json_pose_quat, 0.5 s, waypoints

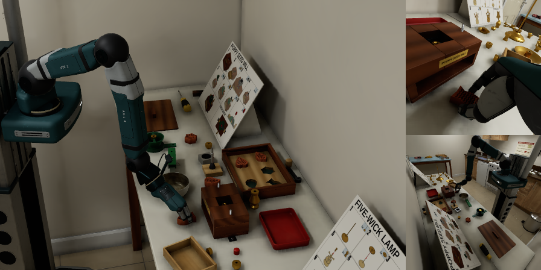R 546 -181 24, 33 25 -91, 61 -79 1, 14, tips 17 26 124, 15 65 125, 7 44 66. Base. Camera 755 -1716 1245, -9 85 -51, 100 10 -1
{"arm": {"position": [0.546, -0.181, 0.024], "rotation": [0.064, -0.925, -0.316, -0.201], "gripper": 0.014, "thumb": [0.017, 0.026, 0.124], "index": [0.015, 0.065, 0.125], "middle": [0.007, 0.044, 0.066]}, "base": [0.000, 0.000, 0.000]}

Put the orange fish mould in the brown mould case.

{"arm": {"position": [0.548, -0.178, 0.025], "rotation": [-0.009, -0.818, -0.576, 0.009], "gripper": 0.000, "thumb": [0.015, 0.029, 0.123], "index": [0.016, 0.061, 0.125], "middle": [0.007, 0.044, 0.068]}}
